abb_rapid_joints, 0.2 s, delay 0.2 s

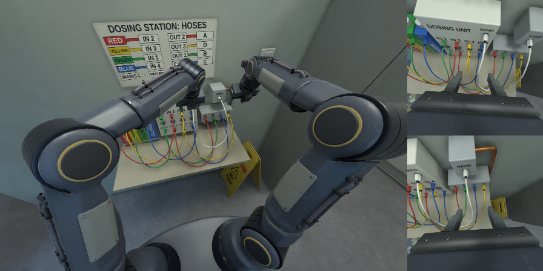R joints -26 14 -34 81 -9 54 -7, 558 -310 342, 51 0 -86, 0 -100 0, 59. L joints -45 41 -2 62 -35 69 49, 555 -84 348, 51 -1 -86, 0 -100 1, 59. Torso joints 493. Base. Camera 50 -21 707, 66 -17 -73, -25 -97 0
T_ROB_R: MoveAbsJ [-26.4,14.1,-33.9,81.3,-8.6,54.4,-6.7], vmax, fine, tool0;
T_ROB_R: g_MoveTo 58.9;
T_ROB_L: MoveAbsJ [-45.3,41.2,-2.3,62.1,-35.2,68.7,49.1], vmax, fine, tool0;
T_ROB_L: g_MoveTo 59.3;
Set_torso [493.0];
Set_base [0.0,0.0,0.0];

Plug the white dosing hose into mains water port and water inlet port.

T_ROB_R: MoveAbsJ [-29.7,3.6,-34.3,89.4,-15.8,56.1,-4.1], vmax, fine, tool0;
T_ROB_L: MoveAbsJ [-49.2,32.3,-2.5,74.3,-35.9,68.7,53.8], vmax, fine, tool0;
T_ROB_L: g_MoveTo 59.2;
Set_base [0.1,0.0,0.0];
